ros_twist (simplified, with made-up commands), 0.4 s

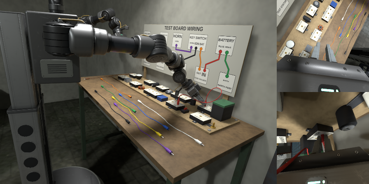R 787 -207 55, 61 -41 -68, 54 84 -2, 11. L 468 345 278, 25 -46 -85, -87 -50 1, 20. Base. Camera 102 -934 415, 34 88 -33, 94 -34 6

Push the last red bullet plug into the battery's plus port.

right_twist: {linear: {x: -0.002, y: 0.001, z: 0.002}, angular: {x: -0.01, y: -0.02, z: 0.00}}
right_gripper: {position: 0.026}
left_twist: {linear: {x: 0.000, y: 0.000, z: 0.000}, angular: {x: 0.00, y: 0.00, z: 0.00}}
left_gripper: {position: 0.019}
cmd_vel: {linear: {x: 0.000, y: 0.000}, angular: {z: 0.000}}
